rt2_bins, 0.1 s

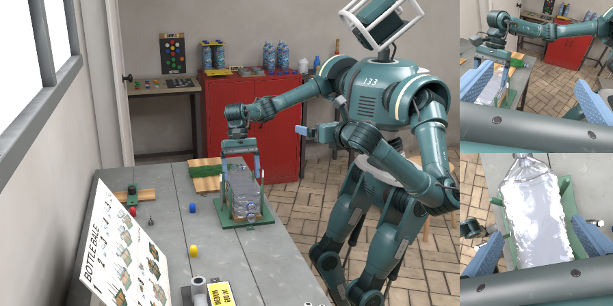R 548 0 133, 7 41 -91, 98 -18 0, 93. L 407 216 343, -1 -99 -16, -100 2 -4, 110. Base. Camera 1054 1232 728, -33 -87 -36, -93 36 -2

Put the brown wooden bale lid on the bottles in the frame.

0 128 128 142 128 128 128 39 128 128 128 128 128 128 0 128 128 128
